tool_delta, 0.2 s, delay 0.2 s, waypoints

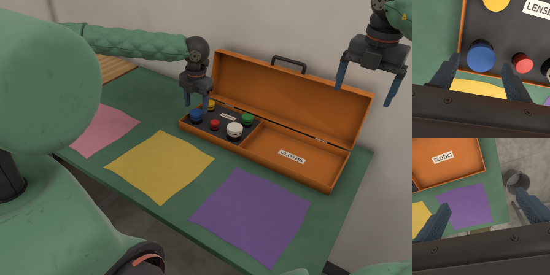R 367 383 646, 0 100 0, 79 0 -62, 102. L -28 628 951, 0 100 0, 82 0 -57, 65. Camera 714, 1 63 78, 100 -1 0

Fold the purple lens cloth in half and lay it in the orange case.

R472497530500500529492 L473531470500500523497
